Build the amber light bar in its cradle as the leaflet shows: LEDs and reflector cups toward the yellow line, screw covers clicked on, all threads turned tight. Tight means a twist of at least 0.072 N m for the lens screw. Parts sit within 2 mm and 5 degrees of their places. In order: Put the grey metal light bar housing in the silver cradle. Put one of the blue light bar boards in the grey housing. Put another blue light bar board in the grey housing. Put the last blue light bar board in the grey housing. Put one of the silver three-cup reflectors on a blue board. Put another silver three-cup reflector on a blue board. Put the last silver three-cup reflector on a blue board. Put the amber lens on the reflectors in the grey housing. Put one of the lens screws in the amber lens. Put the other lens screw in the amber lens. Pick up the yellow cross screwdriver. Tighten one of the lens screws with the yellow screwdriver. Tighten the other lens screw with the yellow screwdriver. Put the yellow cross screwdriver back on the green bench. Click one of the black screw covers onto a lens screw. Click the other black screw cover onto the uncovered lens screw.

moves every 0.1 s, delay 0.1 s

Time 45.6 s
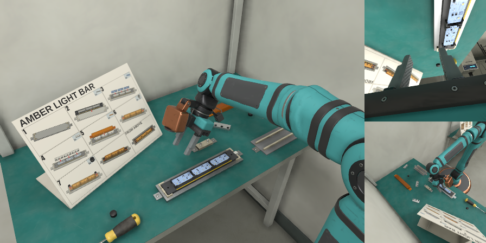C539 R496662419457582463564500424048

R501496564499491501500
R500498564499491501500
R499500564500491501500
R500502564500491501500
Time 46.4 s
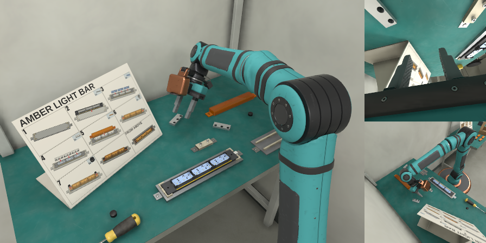C539 R495662463464580453580500439048

R497516552499491501500
R495518541499492500500
R495517523499494500500
R495514509500496500500
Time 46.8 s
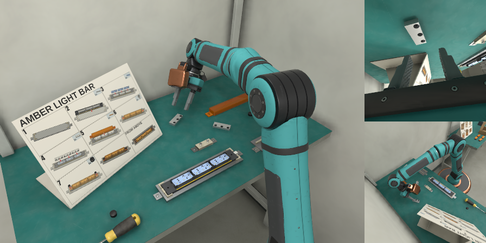C539 R493668481469579448586500448048

hold
R498502498
hold
hold
hold
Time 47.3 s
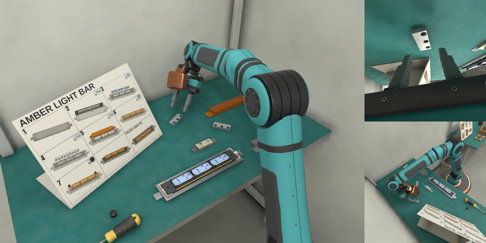C539 R492671483470579447587500450048

hold
R499498498
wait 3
R498501496
R496504493
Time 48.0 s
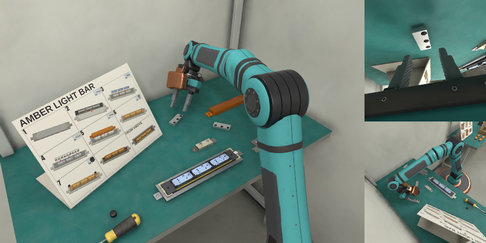C539 R492671482470579447587500450048

R493511489
R492516487
R493520490
R496520493
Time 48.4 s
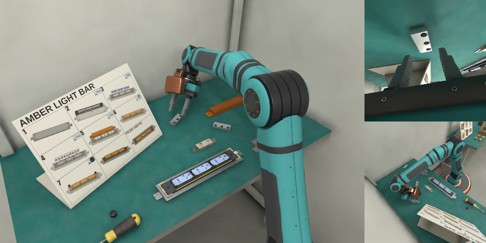C539 R490675479470579447587500450048

R499515497
R500510498
hold
hold
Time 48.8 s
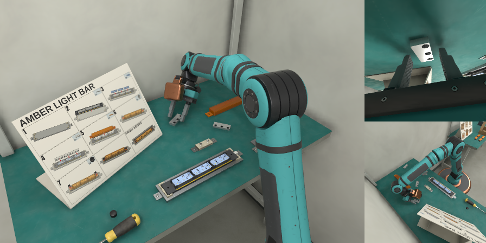C539 R489681478470579447587500450048

hold
R500499499501500500460
R500499499501500500460
R500499499500500500460
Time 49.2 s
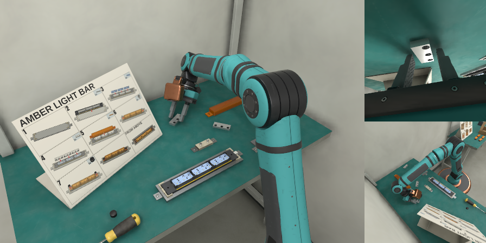C539 R489681478470579447587500450029

hold
hold
hold
R500493499
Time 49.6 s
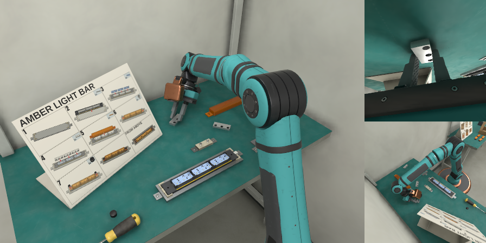C539 R489681478470579447587500450025

R500487498
R500475495
R500467489501502500500
R501460477500504500500
